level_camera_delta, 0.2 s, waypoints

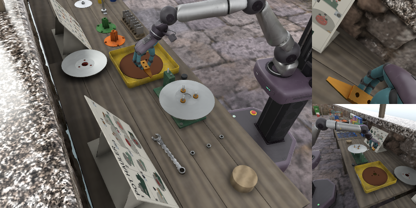R -43 714 907, 0 100 0, -92 0 -39, 22, tips 15 28 124, 24 65 125, 6 66 125, -10 43 56, -22 42 51. Base. Camera 1674, 1 73 68, 100 -1 0

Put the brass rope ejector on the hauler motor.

R571498512500497499485t503529489i497486495m500485494r500500500l500500500 B500500500
